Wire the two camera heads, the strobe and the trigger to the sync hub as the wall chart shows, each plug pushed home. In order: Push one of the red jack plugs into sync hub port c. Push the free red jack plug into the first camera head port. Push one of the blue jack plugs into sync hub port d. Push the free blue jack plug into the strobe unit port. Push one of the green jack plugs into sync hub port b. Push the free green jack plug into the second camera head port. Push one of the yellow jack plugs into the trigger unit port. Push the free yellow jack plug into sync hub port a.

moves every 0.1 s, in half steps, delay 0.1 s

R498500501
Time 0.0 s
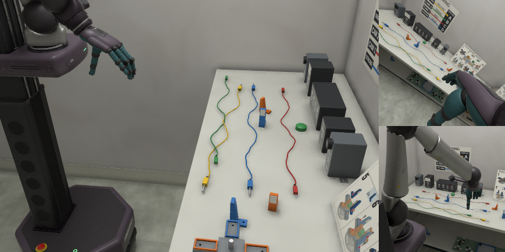C530 R442595496500600500599500486096t515488623i521606624m504606625r487607622l472604602e372488551

Rm500498500
Ri498500500m500481499r500489501l500498501
Ri496500500m500456485r500458494l502476507
Ri495500500m502444462r502436467l506446496
Rm502458456r503448447l507438468
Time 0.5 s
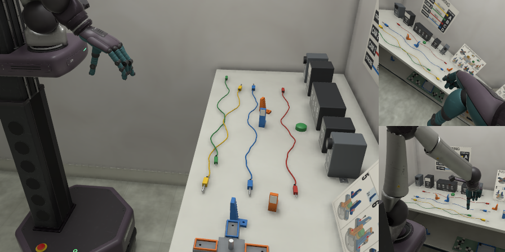C530 R442595496500600500599500486087t515488623i518605624m504574618r487579621l473590608e372488551

Ri498500500m502481468r502475456l504461454
Rl502488462
Rm500499493
Rm500500495r500501495l501500494
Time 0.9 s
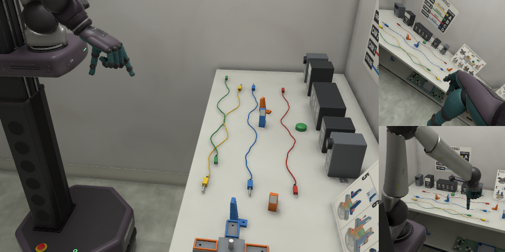C530 R442595496500600500599500486072t515488623i516605624m506544579r490539571l478539563e372488551

Rr500500498l500500498 B503501500
Rr500500498 B510505499
Rr500500498 B519510499
Rr500500498 B529515498
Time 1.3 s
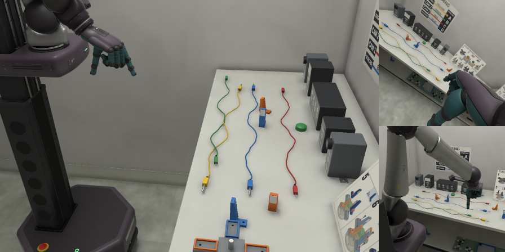C530 R444595497500600500599500486072t515488623i516605624m506544574r490539568l479539560e374488551

R506500503r500501499 B537520498
Rr500501499 B544524497
B550526497
B555528496
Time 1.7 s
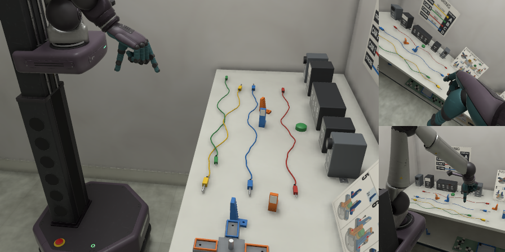C530 R462595503500600500599500485072t515488623i516605624m506544574r490540566l478539560e390488557

B558530496
B559531496
B558530496
B556529496
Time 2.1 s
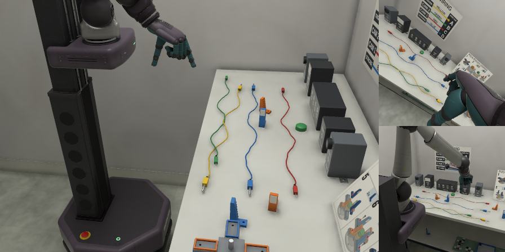C530 R489595511500600500599500484072t515488623i516605624m506544574r490540566l478539560e416488566

B553527497
B548525497
B541521497
B533517498
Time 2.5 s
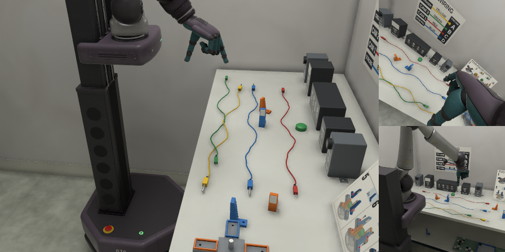C530 R512595518500600500598500483072t515488623i516605624m506544574r490540566l478539560e441488574

B524513498
B515508499
B506503500
hold
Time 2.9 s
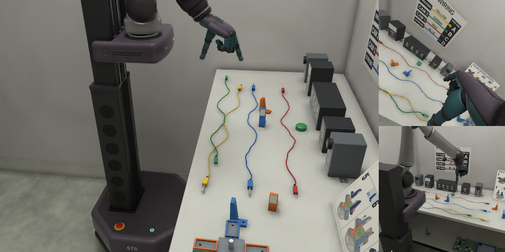C530 R522595521500600500598500482072t515488623i516605624m506544574r490540566l478539560e453488578

hold
R514512517502500499500t500511501i499489501 B500500500
R533528539
R551546565504500500500t500513501i500487501
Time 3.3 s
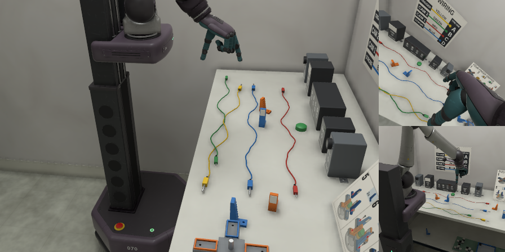C530 R522596522500600501598500482063t515493624i515599625m506544574r490540566l478539560e453488577

R565558583508500498500t500510497i500487490
R573566593510500497500t500511491i500487486
R575568596510500497500t501513483i501489483
R576570598511500499500t501509485i502491490
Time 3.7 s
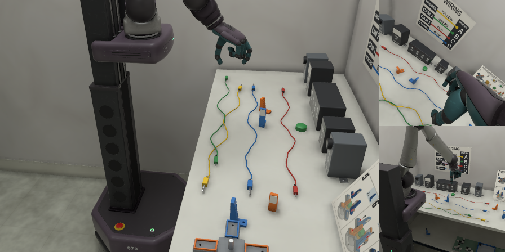C530 R533605535501600505598500482039t515509619i515581614m506544574r490540566l478539560e456490572

R576570598511500499500t501511490i502490496
R576570598512500498500t500508497i500497499
R576568598512500496500t500506499i500497499m500500499r500500499l501500499
R576568598513500495500i500497500m501500500r500499500l501500500
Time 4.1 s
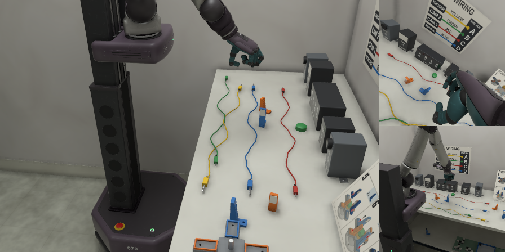C530 R546617551501599511598501482022t517521607i517572607m506544574r490540566l478539560e464496560

R576568598513500495500
R576568598514500497500t500501500m500500501r500500501
R576568598512500498500i500498500
R577568600512500498500t501507498i501493497m500500498r500501498l500500498e590622426
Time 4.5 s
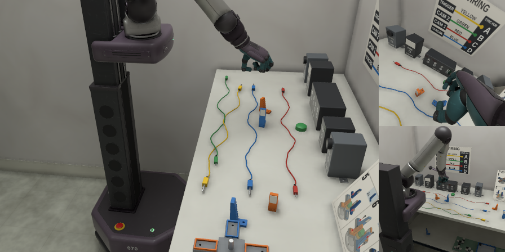C530 R559629568503598519598501483019t516523607i517569608m506544574r490540566l479539560e474510542

R576568598512500496500t501502500i500501500m500500499r500500499l499500500e590628440
R576570598513500495500i500502501m500500501l500500501
R576570598513502495500t500498501m500500501r500500501l500500501
R576570598512502496500
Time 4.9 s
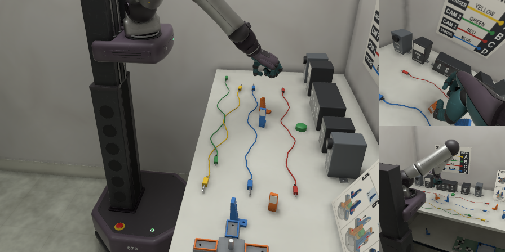C530 R572641584504596526599500483016t517526606i517569608m506544574r490540565l478539560e489530532

R574570599512500496500e593618509
R574570599512500496500e592618523
R574570599512500498500e585612531
R576568598510500497500e584608546
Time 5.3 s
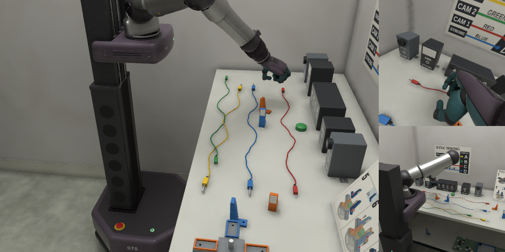C530 R585652600506594533598500483017t517525607i517569608m506544574r490540566l478539560e505549532

R574566594508500498500e576598552
R561556579508500498500e561584549
R543542559e546562543
R526526536e526540527
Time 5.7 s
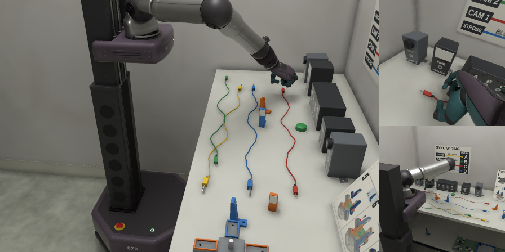C530 R597663615506592538599501483017t517525607i517569608m506544574r490540566l478539560e518565540

R513512520e517524518
R507506508e507510508
Re505502502
hold
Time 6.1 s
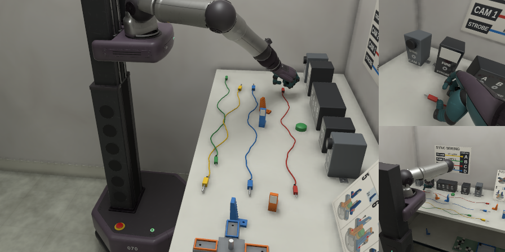C530 R600665619506592538599500483017t517525607i517569608m506544574r490540566l478539560e522570544

hold
hold
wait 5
R497496499
hold
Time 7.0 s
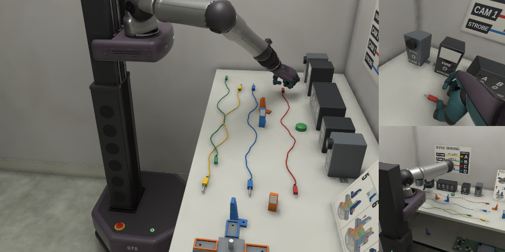C530 R600665619507592538599500483017t517525607i517569608m506544574r490540566l478539560e522570544

hold
R498498501
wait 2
R498500501
R498504505
